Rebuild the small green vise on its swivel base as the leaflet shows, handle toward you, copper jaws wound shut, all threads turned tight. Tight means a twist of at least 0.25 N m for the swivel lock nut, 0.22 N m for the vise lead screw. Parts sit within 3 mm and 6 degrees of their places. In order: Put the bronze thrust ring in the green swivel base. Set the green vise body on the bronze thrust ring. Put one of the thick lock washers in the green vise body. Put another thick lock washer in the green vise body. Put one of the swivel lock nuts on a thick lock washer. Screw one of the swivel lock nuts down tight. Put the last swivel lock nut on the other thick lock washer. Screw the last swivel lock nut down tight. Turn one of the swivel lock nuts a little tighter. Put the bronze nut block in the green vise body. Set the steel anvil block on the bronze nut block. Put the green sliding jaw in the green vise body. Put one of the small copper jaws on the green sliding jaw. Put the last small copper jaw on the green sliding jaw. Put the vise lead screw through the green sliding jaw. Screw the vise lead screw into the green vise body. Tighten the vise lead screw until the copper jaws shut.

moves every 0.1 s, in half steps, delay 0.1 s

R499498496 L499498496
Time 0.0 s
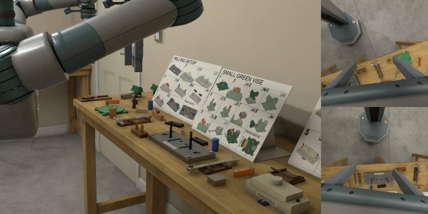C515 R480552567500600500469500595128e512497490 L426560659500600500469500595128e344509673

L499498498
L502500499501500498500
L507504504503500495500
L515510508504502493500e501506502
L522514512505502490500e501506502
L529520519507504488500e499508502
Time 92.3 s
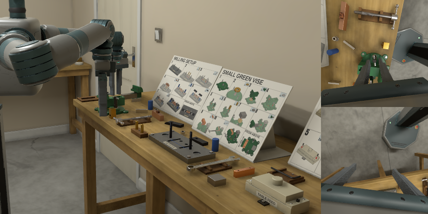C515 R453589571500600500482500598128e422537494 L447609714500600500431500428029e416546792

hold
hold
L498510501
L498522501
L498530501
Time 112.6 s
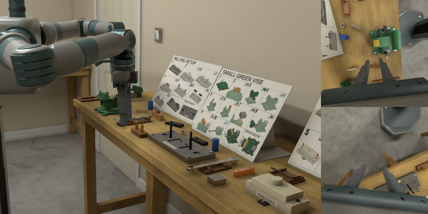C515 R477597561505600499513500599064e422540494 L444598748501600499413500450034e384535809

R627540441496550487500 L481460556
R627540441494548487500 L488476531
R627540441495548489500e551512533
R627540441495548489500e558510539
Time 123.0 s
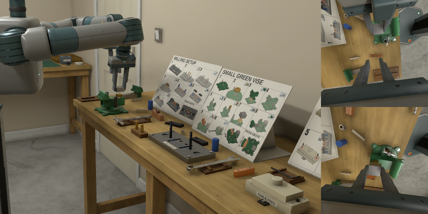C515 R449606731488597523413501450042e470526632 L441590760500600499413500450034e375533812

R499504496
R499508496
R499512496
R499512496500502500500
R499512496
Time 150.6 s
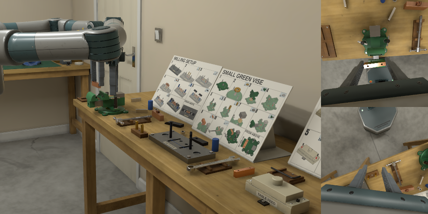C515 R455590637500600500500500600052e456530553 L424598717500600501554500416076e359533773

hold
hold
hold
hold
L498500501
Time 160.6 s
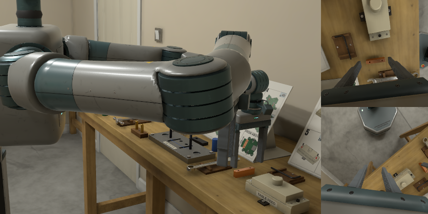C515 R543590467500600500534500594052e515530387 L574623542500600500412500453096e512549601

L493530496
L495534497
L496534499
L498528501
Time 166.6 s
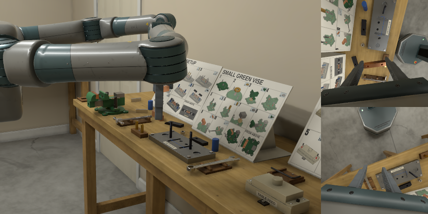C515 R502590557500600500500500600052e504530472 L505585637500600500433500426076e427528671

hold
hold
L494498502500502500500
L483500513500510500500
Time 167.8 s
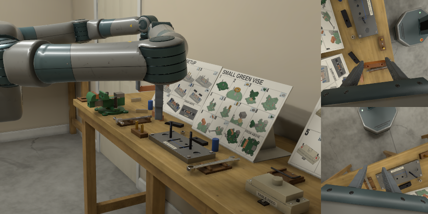C515 R502590557500600500500500600052e504530472 L486588656501600500407500462076e408531691

L389516604501572502500
L389516604501572502500
L389514604500572500500
L391514603500572500500
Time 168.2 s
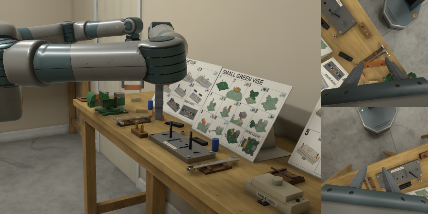C515 R502590557500600500500500600052e503530472 L469591673500600500400500501076e390534703

L391514603500572500500
L391514603501572502500e385510534
L391514603501572502500e383506529
L391514603501572502500
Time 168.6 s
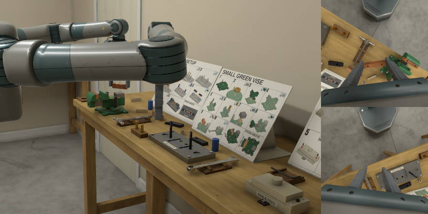C515 R502590557500600500500500600052e504530472 L452594690500600499408501540076e370537711

L390514602502570499500
L394514598502570499500
L400514592502564499500
L421518572500552500500
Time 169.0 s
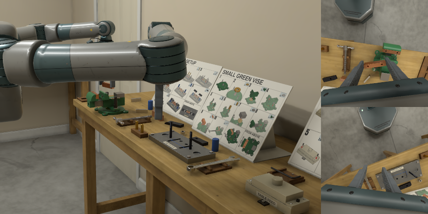C515 R502590557500600500500500600052e504530472 L436596707500600500430501572076e351538714

L446524550501536502500
L470518526
hold
hold
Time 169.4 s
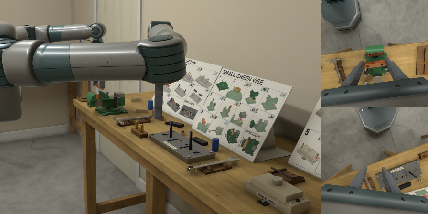C515 R502589557500600500500500600052e504530472 L425600717500600499449501586076e340540715

hold
hold
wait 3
L501496496
hold
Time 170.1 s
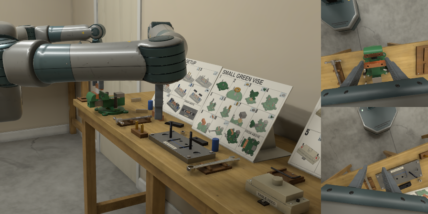C515 R502590557500600500500500600052e504530473 L425601717499600500450500587076e340540715

hold
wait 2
L499500498
L499504498
L499510498
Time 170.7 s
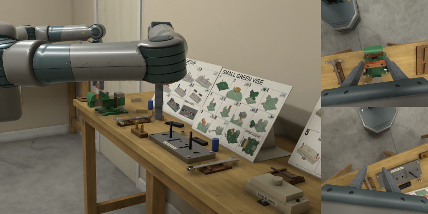C515 R502590557500600500500500600052e504530473 L425601717499600500450500587076e340540715

L499512496
L499512496501502498500
L501512496
L499510498
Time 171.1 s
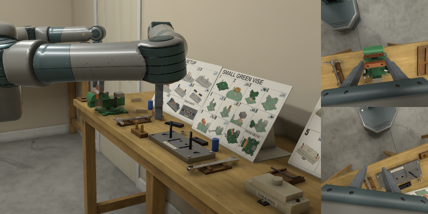C515 R502590557500600500500500600052e504530472 L425603717500600500450500587076e340541715

L499510498500500500500
L502510499
L504512501
L504512501
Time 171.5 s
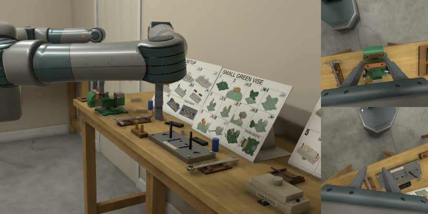C515 R502589557500600500500500600052e504530472 L425605717500600500451500587076e340542715

L502512499
L499512498
L499512498
L499510498
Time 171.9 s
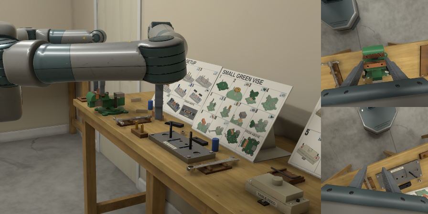C515 R502590557500600500500500600052e504530473 L426608717500600500451500587076e341543715

L499510498
L499510498
hold
hold
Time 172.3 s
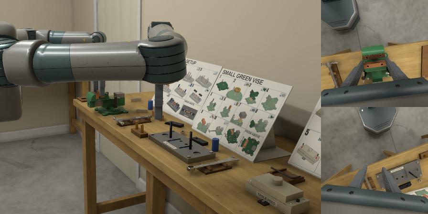C515 R502589557500600500500500600052e504530473 L426610717500600500450500587076e341544715

hold
L498500499500500500510
hold
hold
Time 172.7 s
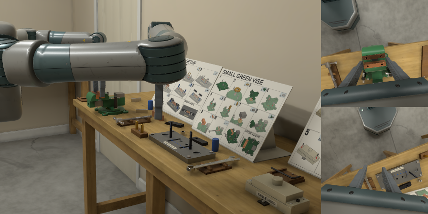C515 R502590557500600500500500600052e504530473 L426610717500600500450500587086e341544715

hold
L499494496
L499478496
L499462496
L499450498e504478501
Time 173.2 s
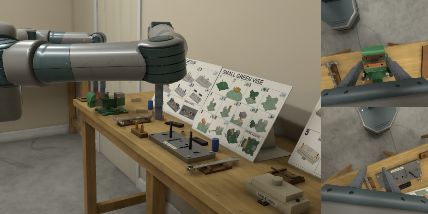C515 R502590557500600500500500600052e504531473 L426610717500600500450500587086e341544715

L499452498
L499464498
hold
hold
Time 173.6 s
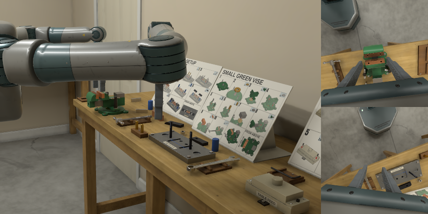C515 R502589557500600500500500600052e504530473 L426603717500600500450500587086e341541715

hold
hold
B500499501
B500494508
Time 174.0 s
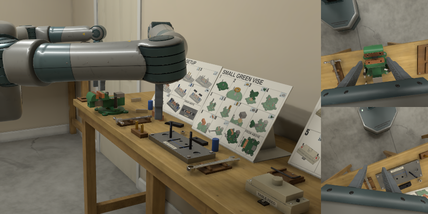C515 R502590557500600500500500600052e504530473 L426602717500600500450500587086e341540715

B500487520
B500478532
B501470543
B502463553
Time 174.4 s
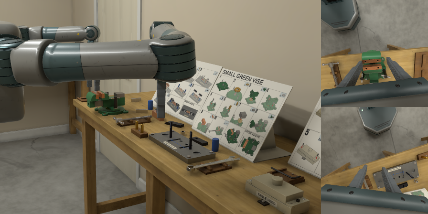C515 R504589562500600500493500600052e510530476 L417603716500600500444500583086e334540709

B502457562
B502453569
B503450574
B503448577
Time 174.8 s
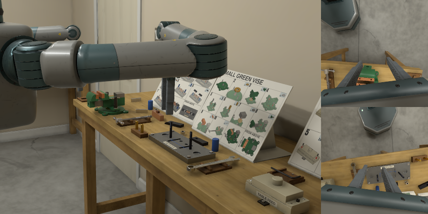C515 R509590574500600500474500597052e530530490 L395602709500600500430500571086e316540688

B503447578
B503448577
B503450573
B503454567
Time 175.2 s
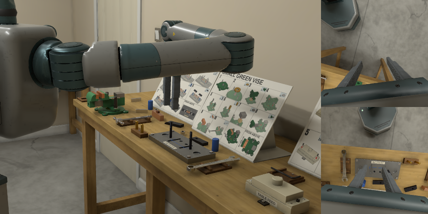C515 R512590590500600500453500588052e552530514 L370602695500600500415500553086e298540657

B502460559
B501466550
B501473540
B501481529
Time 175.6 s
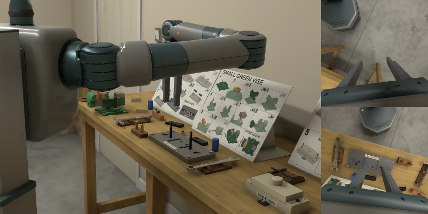C515 R513590602500600500438500579052e565530535 L355602682500600500407500538086e289540630

B500489516
hold
hold
hold
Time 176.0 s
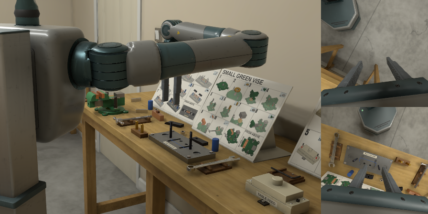C515 R512590605500600500435500576052e568530542 L351602678500600500406500534086e287540621

hold
hold
hold
L520500496500488500463
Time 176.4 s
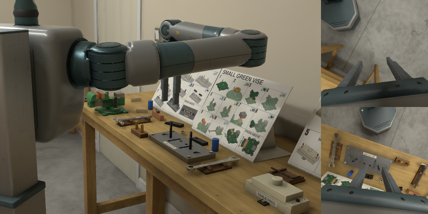C515 R512590605500600500435500576052e568530542 L351602678500600500406500534086e287540621

L543504496500474500500
L577508494500452500500
L607512493500434500500
L631516490500420500500
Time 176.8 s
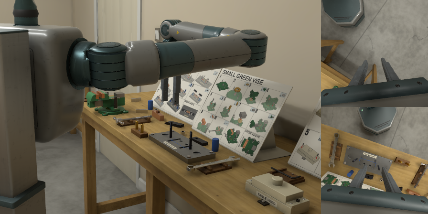C515 R512589605500600500435500576052e568530542 L358603678500600500402500518049e290541624

L643518491500412500500
L647518490500408500500
L647518490500408500500e612508561
L649518489502406499500
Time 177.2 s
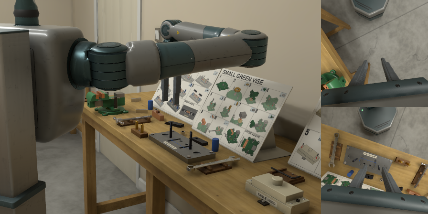C515 R512590605500600500435500576052e568530542 L380606677500600499404499471049e304543633

L649518489502406499500
L649518489502406499500
L649518489502406499500
L647520490501408498500
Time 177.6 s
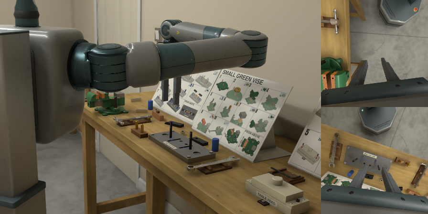C515 R512590605500600500435500576052e568531542 L404610675499600500431499428049e323544641

L647520490501408498500
L648520491501406498500
L650518491502406499500
L647518490502406499500
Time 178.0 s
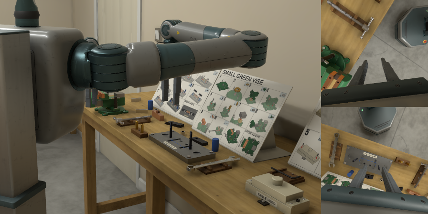C515 R512590605500600500435500576052e568531542 L428613674500600499475499403049e344547646

L647518490502408499500
L641518489502410499500
L633518490502416499500
L602522493502434499500
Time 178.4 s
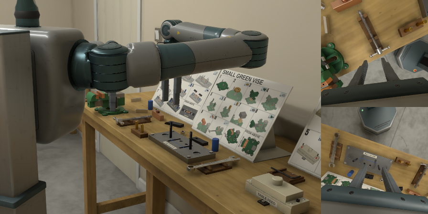C515 R512590605500600500435500576052e568531542 L451616672499600499526500403049e367549646

L569526494501454498500
L535520498501474498500
hold
hold
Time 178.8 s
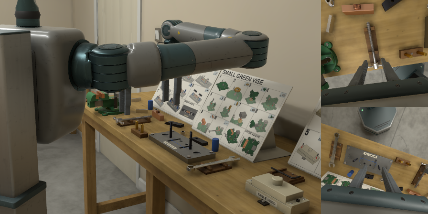C515 R512590605500600500435500576052e568531542 L463620671499600499549500413049e382552644

hold
hold
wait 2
L496498499
L494498500
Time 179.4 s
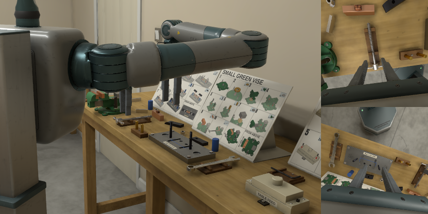C515 R512590605500600500435500576052e568531542 L463620671500600500550500413049e382552643

L494498500
hold
hold
hold
L498512499500500500486
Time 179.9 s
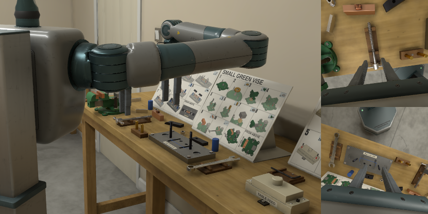C515 R512590605500600500435500576052e568531542 L463621672500600500550500413049e382552644

L498524499
L497540497
L498546499
L498544499
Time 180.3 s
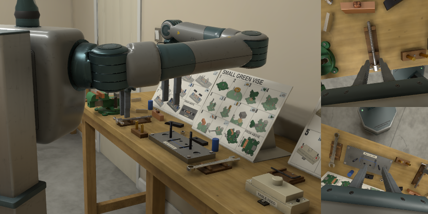C515 R512590605500600500435500576052e568531542 L463625671500600499550500413035e382554643

L498534499
L497522497
hold
L498502499
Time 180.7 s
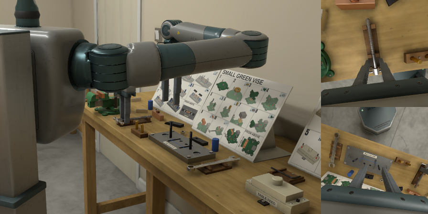C515 R512590605500600500435500576052e568531542 L463630671500600499550500413035e382557643

L498498499502498499466
hold
hold
L498498499500500500500
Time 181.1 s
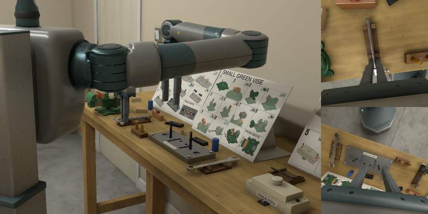C515 R512590605500600500435500576052e568531542 L462631671500600500551500414011e382557643

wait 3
L497480497
L490462495
L467452481
L439458464
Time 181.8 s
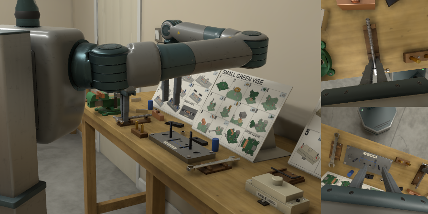C515 R512590605500600500435500576052e568531542 L462628671500600500551500414011e382556643

L408472444
L386482434
L373490425
L370496422498502501500
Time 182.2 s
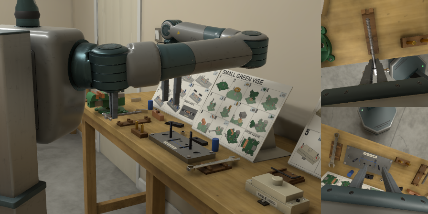C515 R512590605500600500435500576052e568531542 L448624663500600501551501414011e367555646

L368498420
L366498423
L362498435
L359498454
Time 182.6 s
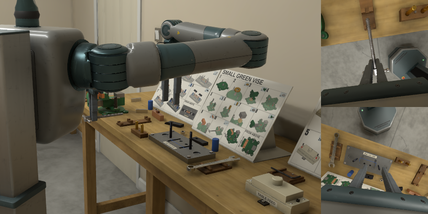C515 R512590605500600500435500576052e568531542 L428623652500600501550501413011e345555645

L360498492e367488467
L365498530
L378498568
L395500596500500500500
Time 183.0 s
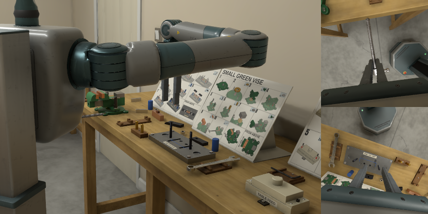C515 R512589605500600500435500576052e568530542 L406623651500600500550500413011e324554641

L411498614
L420498624
L423496627
L425496625
